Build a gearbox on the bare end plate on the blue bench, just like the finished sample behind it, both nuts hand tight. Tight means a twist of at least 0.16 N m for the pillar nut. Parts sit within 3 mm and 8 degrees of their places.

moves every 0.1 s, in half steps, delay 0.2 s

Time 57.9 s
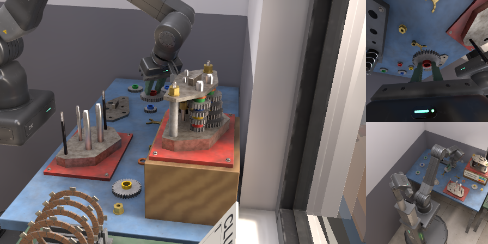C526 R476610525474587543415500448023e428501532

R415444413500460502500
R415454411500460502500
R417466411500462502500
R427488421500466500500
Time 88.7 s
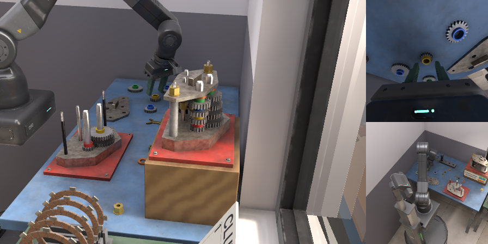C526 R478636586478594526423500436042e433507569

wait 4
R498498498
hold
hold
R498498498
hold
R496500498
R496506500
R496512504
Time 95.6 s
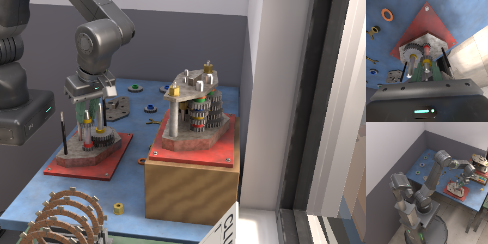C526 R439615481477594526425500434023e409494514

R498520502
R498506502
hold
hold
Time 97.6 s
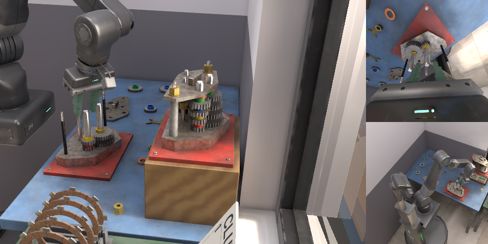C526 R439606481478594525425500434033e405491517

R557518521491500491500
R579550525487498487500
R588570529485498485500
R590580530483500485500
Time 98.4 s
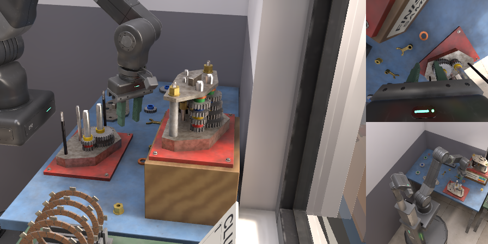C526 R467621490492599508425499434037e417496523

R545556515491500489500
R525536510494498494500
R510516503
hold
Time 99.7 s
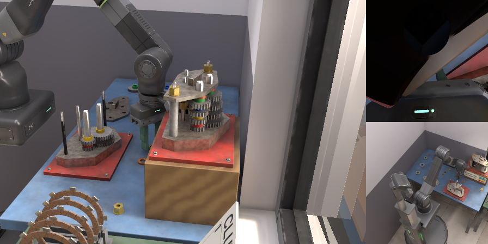C526 R480640494500600500425500433037e433507525

R498502500
hold
R500498500500500498464
hold
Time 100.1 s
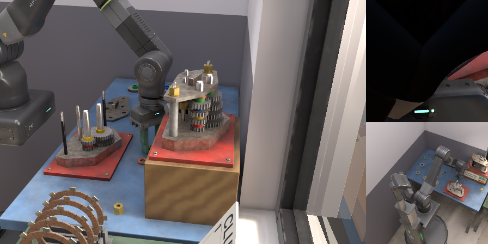C526 R480641494500600500425500434037e434508524

hold
hold
hold
hold
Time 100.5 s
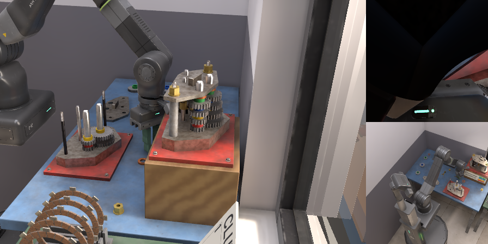C526 R480641494501600500425500434017e434508524

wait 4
R498486502
R496470502
R488442501500506500500
R480420499500512500500
R462406498500522500500
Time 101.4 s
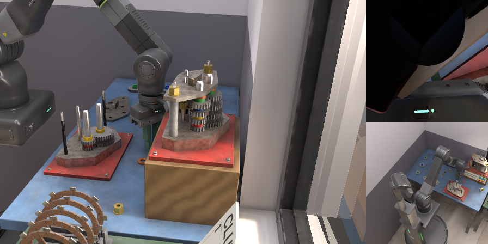C526 R480639494500600500425500434017e433506525

R446402499500534500500
R430406498500546500500
R418414497500552502500
R410426495500558502500
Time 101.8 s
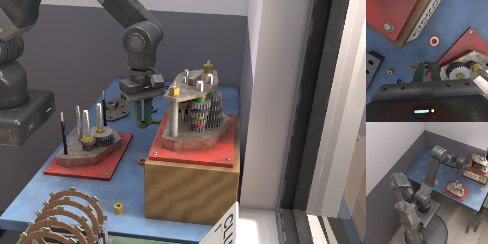C526 R473620493501600500415501447017e418495528

R402436496500562502500
R394448496500568500500
R394462494500570500500
R406486494500562500500
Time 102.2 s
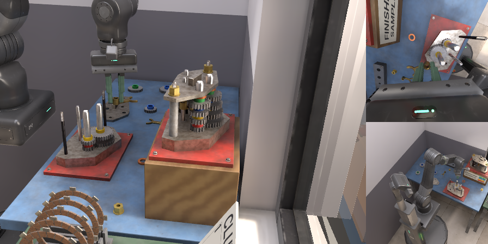C526 R454604492500600499401500486017e397484532

R424508495500548502500
R456522499500528502500
R482524499500512500500
R496516500
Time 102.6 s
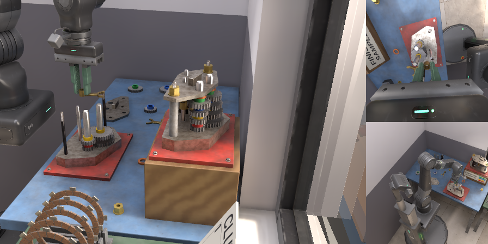C526 R434600491501600499405501531017e382479536

hold
R500500502500500500500
hold
hold
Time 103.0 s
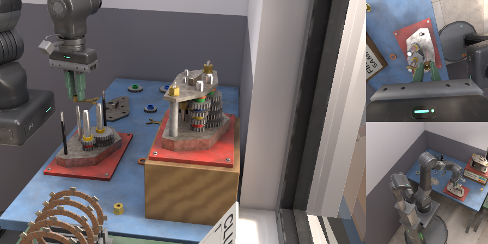C526 R432604491500600499407501536017e383480535

hold
R498506500
R498514500
R500518500
R500518500
R498526502
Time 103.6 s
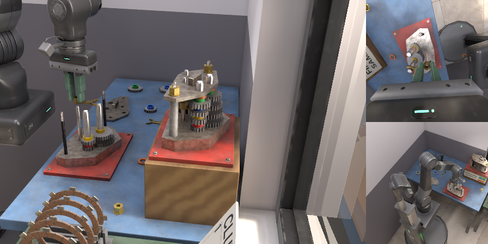C526 R432605491500600500407500536017e384480534

R500536502
R500550500
R500558500
R498550502
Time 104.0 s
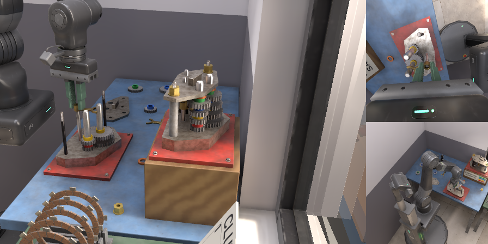C526 R432611491500600500407500536017e389481532

R498532502
R498522502
R500518500
R500514500
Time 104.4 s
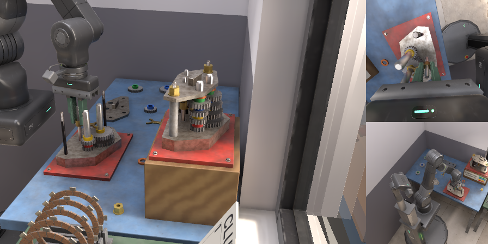C526 R432621491500600500407500536017e398485527

R498510502
R498504502
hold
hold
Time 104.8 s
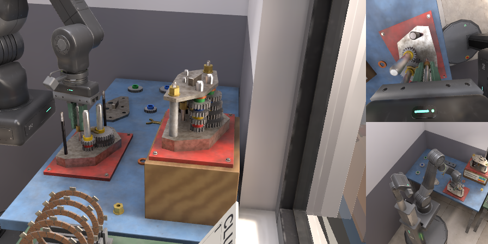C526 R432625491500600500407500536017e401486526

R500500500500500500511
hold
hold
hold
hold
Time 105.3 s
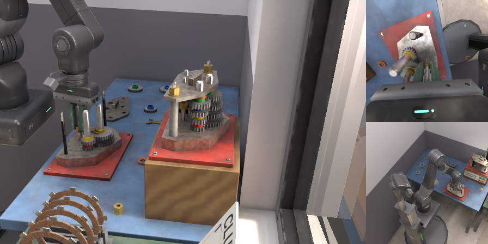C526 R432625491500600500407500536017e401487525

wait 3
R498484502
R498464502
R498432502
R500408502
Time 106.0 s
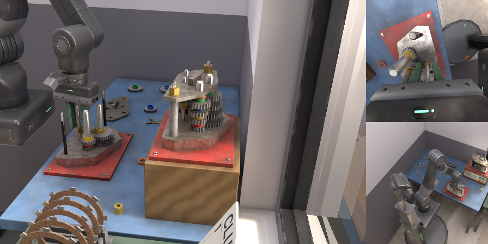C526 R432624491500600500407500536028e400486526

R500398504
R505408510500498502500
R520436535
R536468562500496500514
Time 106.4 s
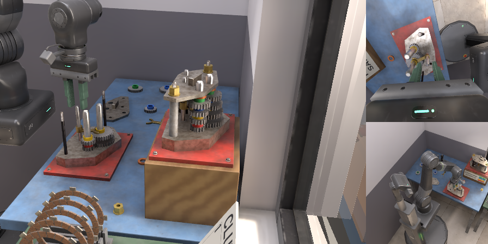C526 R432607491501600499407501536028e385480534

R553500585500494500500
R560524600502492500500
R564540606502492500500
R564548604500492500500
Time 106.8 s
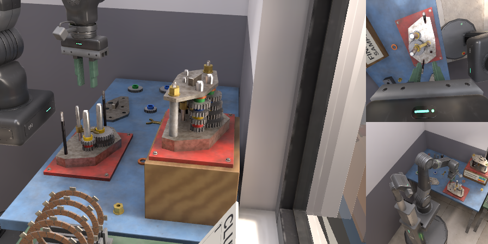C526 R439598502500600499406501533031e380479540

R562554602500494500500
R560558600502494498500
R560560598502494498500
R560562598502492498500
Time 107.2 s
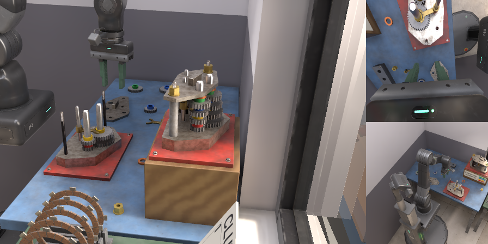C526 R453608524499600499404500528042e393482545

R558566596502492498500
R556570594502494498500
R551570585502494500500
R544566573502494500500
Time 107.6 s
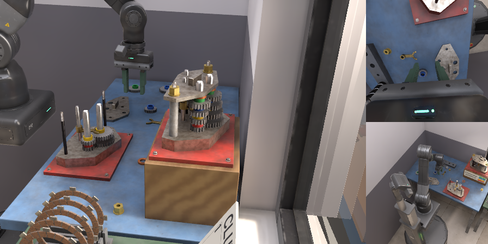C526 R466621545500600499403500523042e410489554

R529552548
R514536527500498498500
R505518510
hold
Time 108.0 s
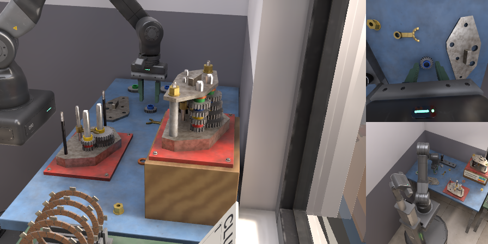C526 R475634560499600499402499520042e424499563

R498500498
hold
hold
hold
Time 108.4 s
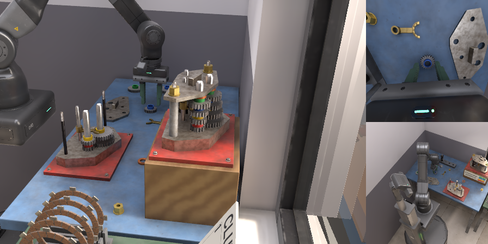C526 R476637562500600499402500519042e426500565

hold
hold
R498498496
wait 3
R496506500
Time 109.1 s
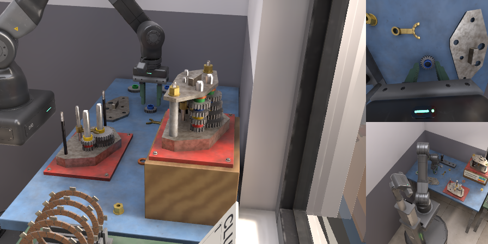C526 R476637561500600499402500519042e426500564

R494512500
R496514500
R498512498
R498508498
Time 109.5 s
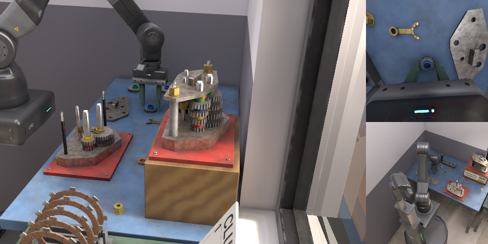C526 R475638561500600499402500519042e427501565

hold
R498500500
R498500500500500500460
R498500500500500500460
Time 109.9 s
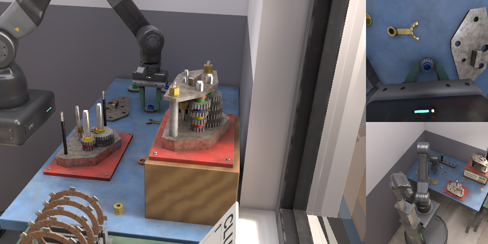C526 R475640561500600499402500519042e428502565

R498498500500500500460
hold
R498498500500500498475
hold
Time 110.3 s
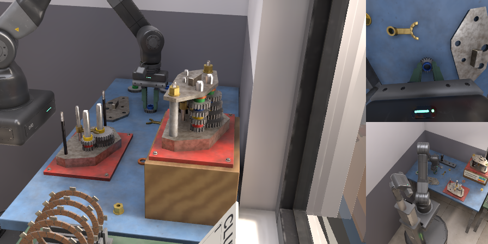C526 R475640561500600499402500519023e428502565

hold
hold
hold
R498498498
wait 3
R498482498
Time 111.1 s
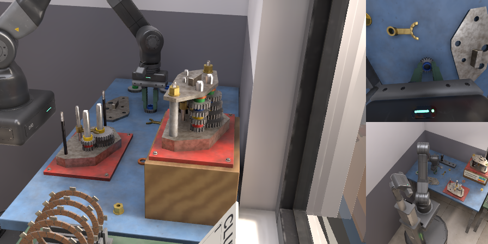C526 R475640561500600499402501519023e428502565

R496464496
R489436481
R482414463
R474404440
R465410422500498502500
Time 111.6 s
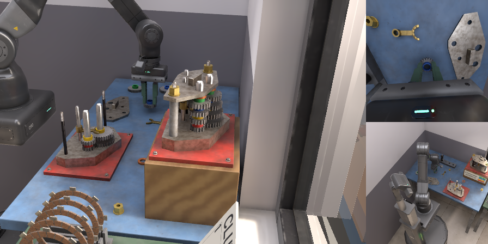C526 R475633560501600499402501519023e423498563

R459418409
R456426401
R454436397498498500500
R452442395
